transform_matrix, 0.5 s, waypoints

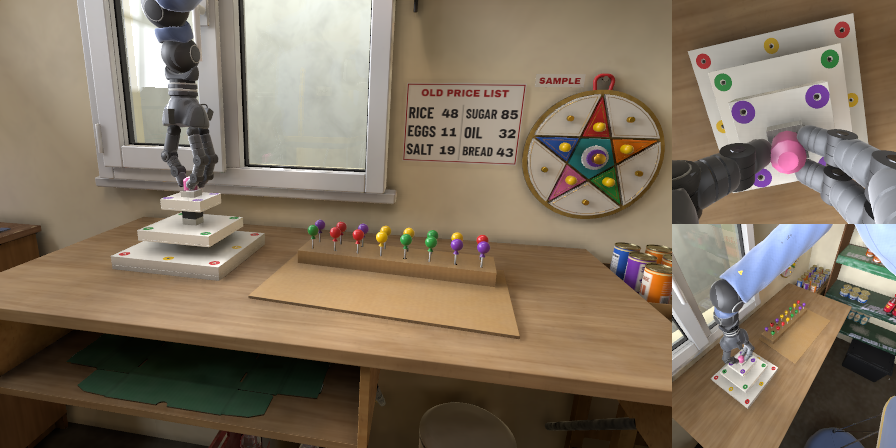R 774 4 1034, -1 0 -100, -30 -95 0, 18, tips 0 -20 176, 15 20 178, -15 21 177. Base. Camera -104 -498 1196, 95 18 -26, 19 -98 2
matrix: 0.955 -0.297 -0.006 0.774 -0.297 -0.955 0.003 0.004 -0.007 -0.001 -1.000 1.034; gripper: 0.018; thumb: 0.000 -0.020 0.176; index: 0.015 0.020 0.178; middle: -0.015 0.021 0.177
base: 0.000 0.000 0.000

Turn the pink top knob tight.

matrix: 0.233 -0.973 -0.005 0.775 -0.973 -0.233 0.005 0.002 -0.006 0.003 -1.000 1.032; gripper: 0.003; thumb: 0.000 -0.002 0.168; index: 0.015 0.004 0.172; middle: -0.015 0.006 0.172
